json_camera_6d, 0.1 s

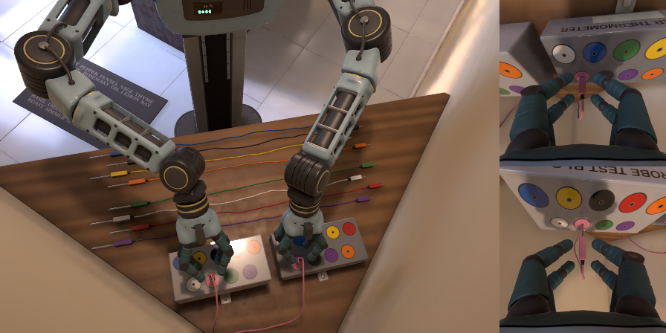R -83 205 742, 17 91 39, 95 -25 18, 25, tips 19 -21 131, 19 21 131, -19 21 131, -19 -21 131. L 111 190 817, 1 79 61, 99 -10 11, 26, tips 19 21 131, 19 -21 131, -19 -21 131, -19 21 131. Base. Camera 906, 5 -42 -91
{"right": {"position": [-0.083, 0.205, 0.742], "rotation": [-0.258, -0.339, 0.905, 0.951, -0.255, 0.175], "gripper": 0.025, "thumb": [0.019, -0.021, 0.131], "index": [0.019, 0.021, 0.131], "middle": [-0.019, 0.021, 0.131], "ring": [-0.019, -0.021, 0.131]}, "left": {"position": [0.111, 0.190, 0.817], "rotation": [-0.144, -0.601, 0.786, 0.990, -0.097, 0.107], "gripper": 0.026, "thumb": [0.019, 0.021, 0.131], "index": [0.019, -0.021, 0.131], "middle": [-0.019, -0.021, 0.131], "ring": [-0.019, 0.021, 0.131]}, "base": [0.000, 0.000, 0.000]}

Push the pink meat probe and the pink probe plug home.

{"right": {"position": [-0.083, 0.205, 0.742], "rotation": [-0.258, -0.339, 0.905, 0.951, -0.255, 0.175], "gripper": 0.017, "thumb": [0.019, -0.017, 0.131], "index": [0.019, 0.016, 0.131], "middle": [-0.019, 0.016, 0.131], "ring": [-0.019, -0.017, 0.131]}, "left": {"position": [0.111, 0.190, 0.817], "rotation": [-0.144, -0.601, 0.786, 0.990, -0.097, 0.106], "gripper": 0.016, "thumb": [0.019, 0.015, 0.131], "index": [0.019, -0.016, 0.131], "middle": [-0.019, -0.016, 0.131], "ring": [-0.019, 0.017, 0.131]}, "base": [0.000, 0.000, 0.000]}
